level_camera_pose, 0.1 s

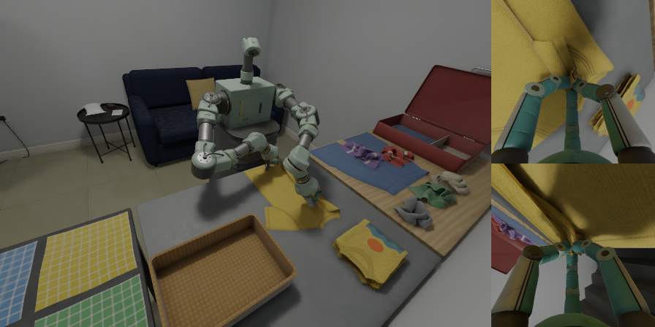R 235 654 894, 61 70 37, -66 19 73, 2, tips 0 -10 145, 6 2 146, -9 3 146. L 348 647 603, 53 85 2, 81 -51 30, 3, tips 0 5 147, 10 -6 146, -9 -8 147. Base. Camera 1492, 5 61 79, 100 -8 0
R559664473561570537434519573002t500500500i500500500m500500500 L587662401553585502581449530003t500500500i500500500m500500500 B500500500

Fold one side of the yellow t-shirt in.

R559664474562569538434519573038t500527481i465481466m536482467 L588662401554584502580448530039t500470478i466520469m535523466
